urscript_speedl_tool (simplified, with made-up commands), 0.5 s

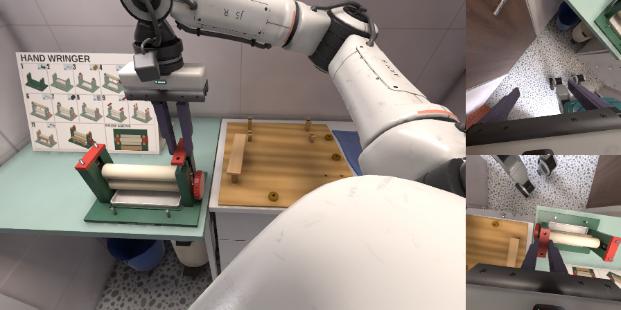R -109 282 335, 0 100 0, -100 0 5, 23. L -388 159 -116, 0 100 0, 67 0 74, 128. Base. Head -48 42. Camera 1335, 0 67 74, 100 0 0

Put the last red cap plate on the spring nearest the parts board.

right: speedl(in_tool([0.001, 0.000, 0.025, 0.00, 0.00, 0.00]), a=5)
right: rq_move(231)
left: speedl(in_tool([0.000, 0.000, 0.000, 0.00, 0.00, 0.00]), a=5)
left: rq_move(0)
set_base([0.000, 0.000, 0.000])
set_head([0.00, 0.00])
